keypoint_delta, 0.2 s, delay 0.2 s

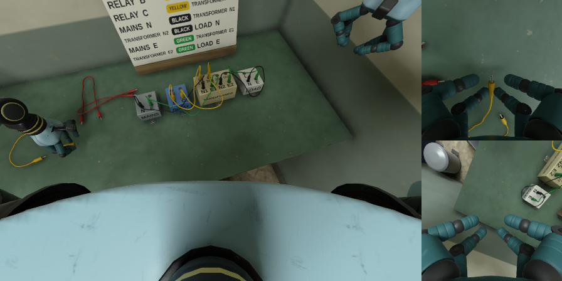R 333 267 349, 0 100 0, -73 0 68, 33, tips 19 -24 109, 19 24 109, -19 17 131, -19 -17 131. L -510 548 212, -1 100 0, 10 0 -99, 32, tips 19 24 109, 19 -24 109, -19 -12 130, -19 11 130. Base. Head 0 68. Camera 592, 0 93 38, 100 0 0

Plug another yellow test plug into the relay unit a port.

R500500500i500500500m500500500r500500500 L638503508497501504508501496t500500500i500500500m500507497r500493497 B500500500 E500500
